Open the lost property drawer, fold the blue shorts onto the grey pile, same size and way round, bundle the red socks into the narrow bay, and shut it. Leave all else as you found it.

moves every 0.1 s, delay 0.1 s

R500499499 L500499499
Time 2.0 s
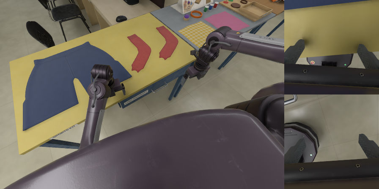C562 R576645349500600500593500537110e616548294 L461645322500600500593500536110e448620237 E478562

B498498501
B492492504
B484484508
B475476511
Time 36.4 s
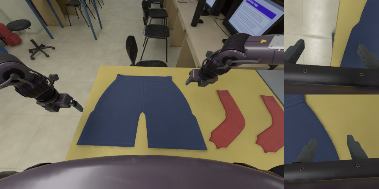C556 R575618348502594534599503486062e615518270 L411626312500600509600500499110e370549247 E500555

R535488498501511505500
R536490495500512506500
R535491493499513507500
R533493490499513509500e514513476
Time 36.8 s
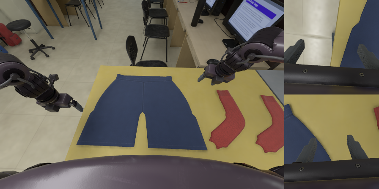C556 R590613347500594534594512468062e623523259 L411626313500600509600500499110e370549247 E500555

R530496488499513510500
R527499487499512512500
R522502487499511513500
R517505489500510514500e511529477
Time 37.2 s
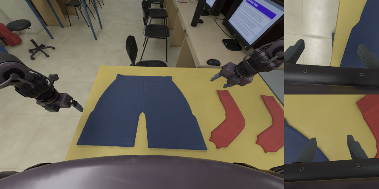C556 R603612342490594534583527451062e629534247 L411626313500600509600500499110e370549247 E500555

R512508493502508514500e508534481
R507511498504505514500e506540483
R503514504506503512500e501541488
R499515511509500510500e499544494
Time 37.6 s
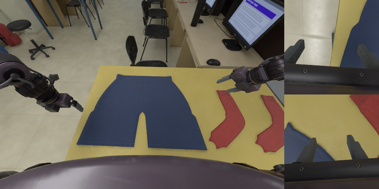C556 R607616341473588539570546445062e632552239 L411626313500600509600500499110e370550247 E500555

R493517518511498507500e495547499
R486518526513496505500e491547506
R478519531514494503500e486549513
R469516536514493500500e481548520
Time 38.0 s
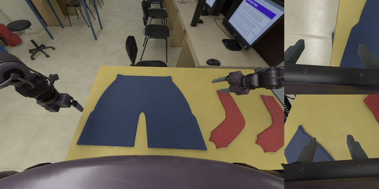C556 R603624351463577552566562457062e628573241 L411626313500600509600500499110e370549247 E500555

R459513540514491499500e477544527
R449509543514490498500e473540533
R439503544514488497500e469534538
R430496543514487496500e466527542
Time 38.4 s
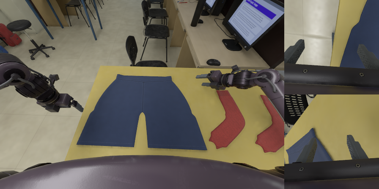C556 R583630370455565561572567481062e616591255 L411626313500600509600500499110e370549247 E500555

R423489541514486494500e463521544
R418484537513486493500e460514545
R415482532512486492500e458507545
R415483526510487492500e456501543
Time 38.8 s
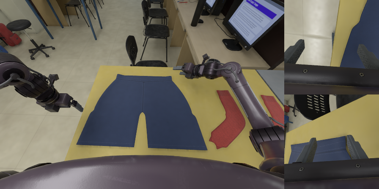C556 R549626388447557563579561511062e599597275 L411626312500600509600500499110e370549246 E500555

R417487519507489491500e455497539
R421493512504491490500
R427500504501494490500
R434505499498497490500
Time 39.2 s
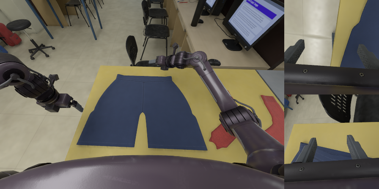C556 R512622396445560559583547530062e580595290 L411626312500600509600500499110e370549246 E500555

R441510495497498489500
R448511492497499488500
R455511489497501488500e462486515
R461509488498502488500e465485512
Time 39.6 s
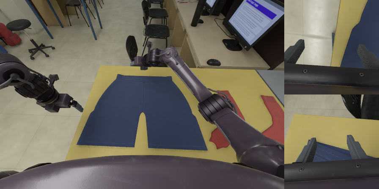C556 R486626394456571554589533530062e563590298 L411626312500600509600500499110e371549246 E500555

R467507488499502488500e466486509
R473505488499502489500e468487506
R477503489500502490500e470487504
R481500491502502491500e474488503
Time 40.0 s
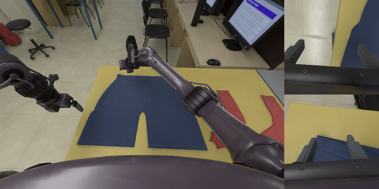C556 R472629390471579554595517527062e549584300 L411626312500600509600500499110e371549246 E500555

R486499492502502492500e478489502
R489498493502502493500
R491497494502502494500
R494497495502501496500
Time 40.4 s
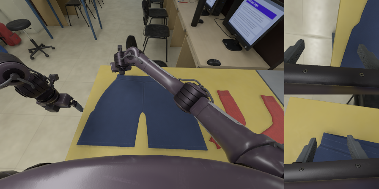C556 R465629387482580557597504524062e542581301 L411626312500600509600500499110e371549246 E500555

R496497496501501497500
hold
hold
hold
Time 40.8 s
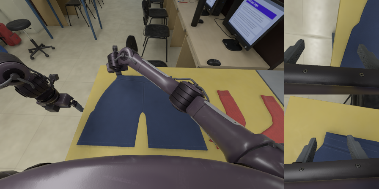C556 R463629386486580558597500523062e540580301 L411626312500600509600500499110e371549247 E500555

hold
hold
R501499498
R501499497
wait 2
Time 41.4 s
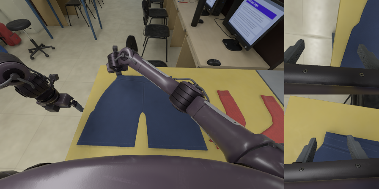C556 R463629386486580558597500523062e540581301 L411626312500600509600500499110e371549246 E500555

hold
L502500496500508500500
L504502494501515500496
L505502493501518500500
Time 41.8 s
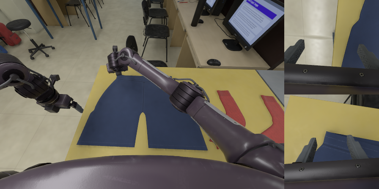C556 R463629386486580558597500523062e540580301 L412627311501600509599500488110e371550245 E500555

L505502493501518500494
L505502494500518500500
L504502494500517500500
L504503493501517500500
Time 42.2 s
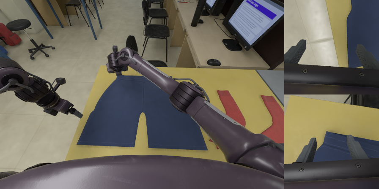C556 R463629386486580558597500523062e540581301 L414628309504600509592500461104e370550243 E500555

L505503493501518500495
L505502493500518500500
L504502493500518500500
L504502493501518500500
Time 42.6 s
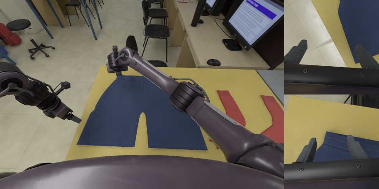C556 R463629386486580558597500523062e540580301 L415630306506599508578500437099e370550241 E500555

L505502493501517500496
L505502493500517499500
L505502493500518499500
L504502493500518500500
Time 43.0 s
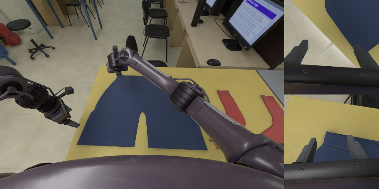C556 R463629386486580558597500523062e540580301 L417631303509599507558500418095e370551239 E500555

L504502493500517500496
L505502493501517500500
L505503493501518500500
L504503493500518499500
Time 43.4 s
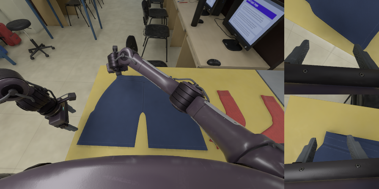C556 R463629386486580558597500523062e540580301 L419632301511599504533501406091e370551238 E500555

L504502493500518499495
L504502493500517500500
L504502492500517500500
L504502492500518500500
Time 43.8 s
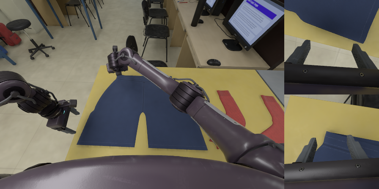C556 R463629386486580558597500523062e540580301 L420634298513599501506500400086e370551238 E500555

L504502493500518500496
L505503493500517499500
L505503493500517499500
L504502492500518500500
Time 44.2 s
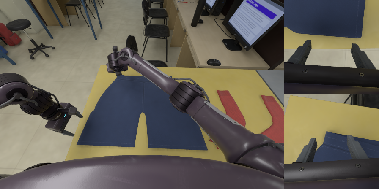C556 R463629386486580558597500523062e540580301 L422635295514599497479500402082e370551239 E500555

L504502492500518500496
L504502493500517500500
L504503493500518500500
L503503493500518499500
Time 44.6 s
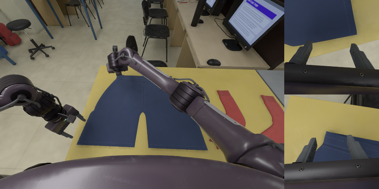C556 R463629386486580558597500523062e540580301 L423637292512599493453500412078e370551241 E500555

L503502492500517499495
L504502492500517500500
L504502493500518500500
R502502499 L504502493499518500500
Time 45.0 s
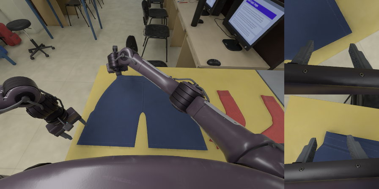C556 R463629386486580558597500523062e540580301 L424638289511599490430500428073e370551243 E500555

R502506499 L504503493499517500496
R501508499 L503503493500517500500
R501509498 L503502493500518500500
R501510498501500500500 L504502493500518500500e501498509
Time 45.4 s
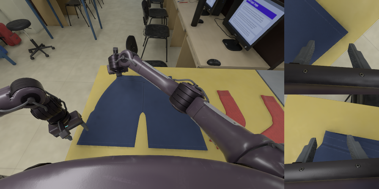C556 R463632386486580558597500523062e540581300 L425640286508599486413500450069e371552246 E500555

R502510499 L504502493500517500496e501498510
R502511499 L504503493500517500500e500500509
R502512499 L503503493499518500500e501501509
R501510499 L503502493499518500500
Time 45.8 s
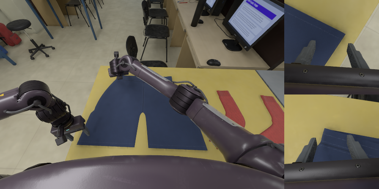C556 R463638386486580559597500523062e540583300 L426641284504599484403500475065e371552249 E500555

R501509499 L504502493500518500495
R501508498500499500500 L503502493500517500500
R501505498 L503502493499516500500
R501502499 L502501495499510500500
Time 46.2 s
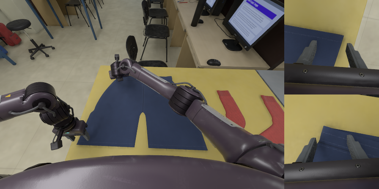C556 R463642386486580559597500524062e539584299 L428643281500598483400500502060e372552252 E500555

L501500498
R501499498
hold
hold
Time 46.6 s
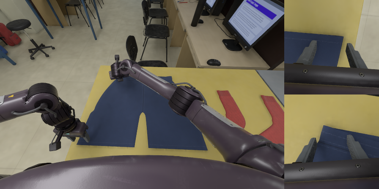C556 R463642386486580559597500524062e539584299 L428643281499598482400500504060e372552253 E500555

hold
hold
L502499499
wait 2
L501499498
hold
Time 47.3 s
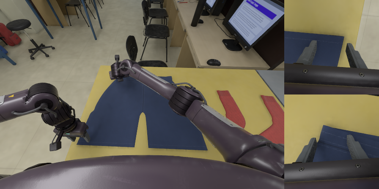C556 R463642386486580559597500524062e539584299 L428643280499598482400500504060e372552253 E500555

hold
R501501499 L501501499
R501503499 L502503499
R501504499 L502505499
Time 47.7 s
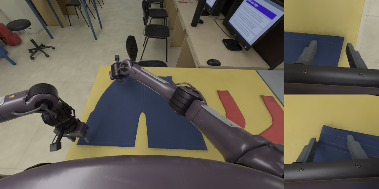C556 R463643386486580559597500524062e539584299 L428644280499598482400500504060e372553253 E500555

R501504499 L502505500
R501505498500501500500 L502505500501501500500
R501506498 L502506499
R501505499 L502506499
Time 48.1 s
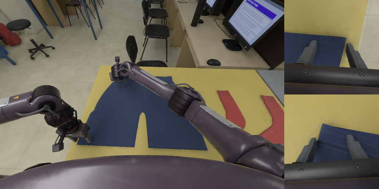C556 R463646386486580559597500523062e538584298 L429646280499599483400500505060e372553254 E500555

R502505499500500500497 L502506499
R502505499500500500509 L502505499
R502506499 L501505499
L501505499
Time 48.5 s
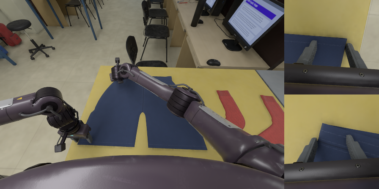C555 R463647387487579559597499523059e537585299 L429648281500599483400501505059e372554255 E500555

hold
hold
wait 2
R502504499 L500503499
R502502499499500500493 L500502499500500502494
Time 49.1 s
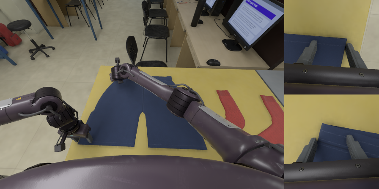C555 R463647387487579559597499523061e537584299 L429648281500599483400501505060e372554255 E500555

hold
L501502499
R502502499499500500504
hold
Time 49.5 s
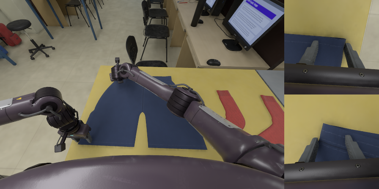C556 R463646386487580559597499523054e537584299 L429648281500599484400501505053e372554255 E500555

hold
R502502499500500500493 L500502499499499501494
hold
L499502499500500501497
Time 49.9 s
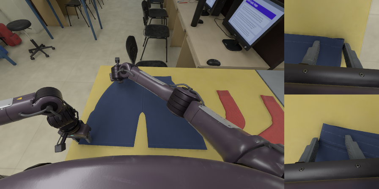C556 R463646386487580559597499523055e537584299 L429648281500599483400501505048e372554255 E500555

hold
R502502499500500500504
hold
hold
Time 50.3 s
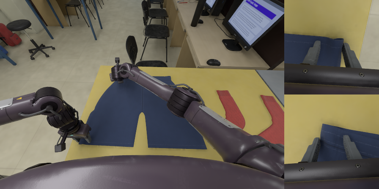C556 R463646386487579559597499523047e537585299 L429648281500599483400501505045e372554255 E500555

R501502499499500500493 L499502499500500501495
hold
hold
hold
